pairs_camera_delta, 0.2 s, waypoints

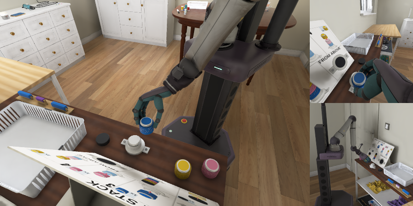R -29 66 559, -17 98 6, -96 -18 22, 44, tips 15 16 124, 21 75 125, 3 74 126, -12 68 122, -28 70 109. Base. Camera 525, -1 -74 -67

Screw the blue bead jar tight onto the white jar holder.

position x=-10 y=-10 z=+6 rotation rx=-0.3 ry=-0.5 rz=-0.9 grip=-15 thumb thumb_x=+1 thumb_y=+18 thumb_z=-3 index index_x=+0 index_y=-11 index_z=-2 middle middle_x=+0 middle_y=-7 middle_z=-1 ring ring_x=+0 ring_y=+0 ring_z=+0 little little_x=+0 little_y=+0 little_z=+0 | base forward=+0 left=+0 turn_left=+0.0
